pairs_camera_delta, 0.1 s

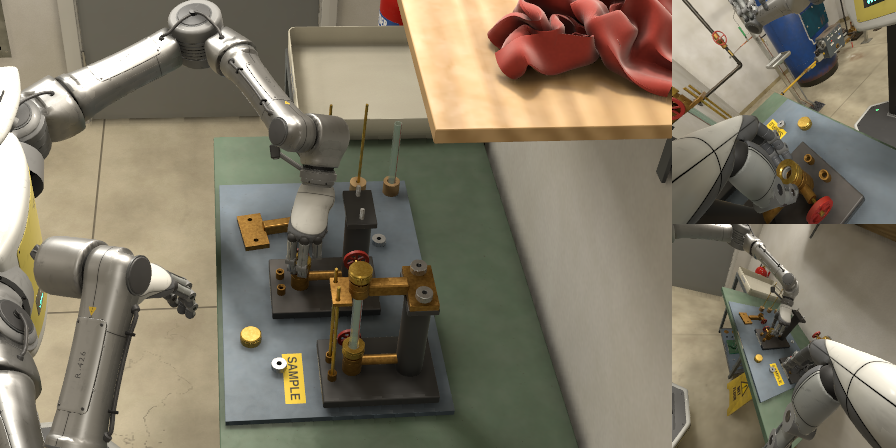R -278 145 1544, -5 73 68, 70 -46 55, 104, tips 9 -10 133, 25 112 135, 7 113 135, -11 113 131. L -64 65 1938, -5 73 68, 15 -67 73, 31, tips 15 -26 134, 26 -73 135, 6 -73 135, -11 -47 60. Base. Camera 1472, 5 -73 -68

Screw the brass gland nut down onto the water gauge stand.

R: position x=+0 y=+0 z=+0 thumb thumb_x=+0 thumb_y=+0 thumb_z=+0 index index_x=+0 index_y=+0 index_z=+0 | L: position x=-1 y=-1 z=+0 rotation rx=+0.3 ry=+1.1 rz=+1.5 grip=-15 thumb thumb_x=+0 thumb_y=-13 thumb_z=-2 index index_x=-1 index_y=+5 index_z=-1 middle middle_x=+0 middle_y=+4 middle_z=-1 ring ring_x=+0 ring_y=+0 ring_z=+0 | base forward=+0 left=+0 turn_left=+0.0
